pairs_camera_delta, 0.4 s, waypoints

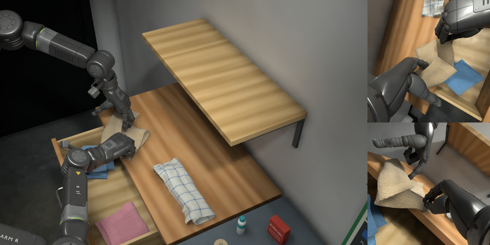R -183 94 1330, 38 35 86, 58 -81 8, 0, tips 15 42 124, 24 50 125, 6 50 125, -10 42 60, -21 40 54. L -251 -7 1398, -43 62 66, -89 -42 -19, 96, tips 15 12 123, 23 -105 124, 6 -106 125, -10 -40 66, -21 -39 60. Base. Camera 1771, -1 -73 -68

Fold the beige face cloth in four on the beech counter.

R: position x=-1 y=+2 z=+1 grip=+1 thumb thumb_x=+2 thumb_y=+20 thumb_z=-9 index index_x=-4 index_y=-13 index_z=-6 middle middle_x=-1 middle_y=-11 middle_z=-6 ring ring_x=+0 ring_y=+0 ring_z=-2 little little_x=+0 little_y=+0 little_z=+0 | L: position x=+0 y=+0 z=+0 rotation rx=+0.0 ry=-0.4 rz=-0.2 thumb thumb_x=+0 thumb_y=+0 thumb_z=-1 index index_x=+0 index_y=+1 index_z=+0 middle middle_x=+0 middle_y=+0 middle_z=+0 ring ring_x=+0 ring_y=+0 ring_z=+0 little little_x=-1 little_y=+0 little_z=-1 | base forward=+0 left=+0 turn_left=+0.0
